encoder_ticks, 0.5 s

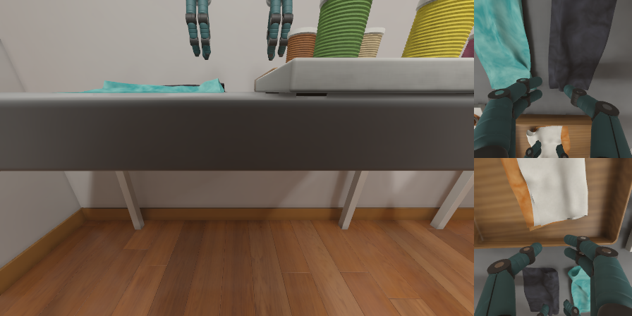R joints 138 48 -74 69 -79 103 53, 614 -85 91, 2 0 -100, -100 -1 -2, 34, tips 0 -26 146, 12 25 147, -12 25 147. L joints 137 47 -72 69 -81 104 55, 614 78 92, 3 0 -100, 100 1 3, 33, tips 0 26 145, 12 -25 146, -12 -25 147. Torso joints 243. Base. Head 0 23. Camera 176 0 3, 92 0 -39, 0 -100 0
3621,2592,1203,2832,1152,3221,2652,34,0,-26,146,12,25,147,-12,25,147,3610,2581,1230,2831,1132,3230,2671,33,0,26,145,12,-25,146,-12,-25,147,243,0,0,2048,2049,2309

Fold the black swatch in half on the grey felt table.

3621,2592,1203,2831,1152,3221,2652,34,0,-26,146,12,25,147,-12,25,147,3610,2580,1229,2830,1132,3230,2671,33,0,26,145,12,-25,146,-12,-25,147,243,1,78,2049,2049,2309
